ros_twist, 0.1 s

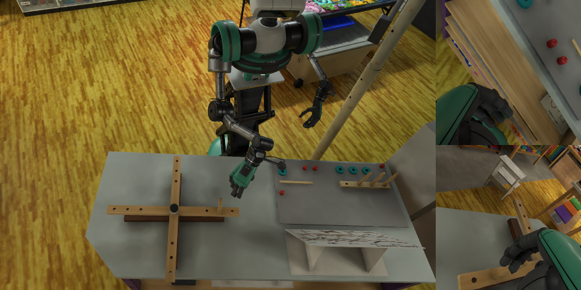R 593 -309 1076, 0 0 -100, 55 -84 0, 34, tips 15 22 124, 24 71 125, 7 71 125, -10 41 66, -22 39 59. L 237 214 947, 12 -90 -42, -59 -40 70, 52, tips 15 -13 124, 21 -80 125, 4 -81 125, -12 -80 121, -27 -83 110. Base. Camera 1032 -633 2077, -54 24 -80, 31 95 8

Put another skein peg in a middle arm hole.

right_twist: {linear: {x: 0.000, y: 0.000, z: 0.000}, angular: {x: 0.00, y: 0.00, z: 0.00}}
right_gripper: {position: 0.034}
right_thumb: {thumb_x: 0.000, thumb_y: 0.000, thumb_z: 0.000}
right_index: {index_x: 0.000, index_y: 0.000, index_z: 0.000}
right_middle: {middle_x: 0.000, middle_y: 0.000, middle_z: 0.000}
right_ring: {ring_x: 0.000, ring_y: 0.000, ring_z: 0.000}
right_little: {little_x: 0.000, little_y: 0.000, little_z: 0.000}
left_twist: {linear: {x: 0.000, y: 0.000, z: 0.000}, angular: {x: 0.00, y: 0.00, z: 0.00}}
left_gripper: {position: 0.052}
left_thumb: {thumb_x: 0.000, thumb_y: 0.000, thumb_z: 0.000}
left_index: {index_x: 0.000, index_y: 0.000, index_z: 0.000}
left_middle: {middle_x: 0.000, middle_y: 0.000, middle_z: 0.000}
left_ring: {ring_x: 0.000, ring_y: 0.000, ring_z: 0.000}
left_little: {little_x: 0.000, little_y: 0.000, little_z: 0.000}
cmd_vel: {linear: {x: 0.038, y: 0.138}, angular: {z: 0.41}}
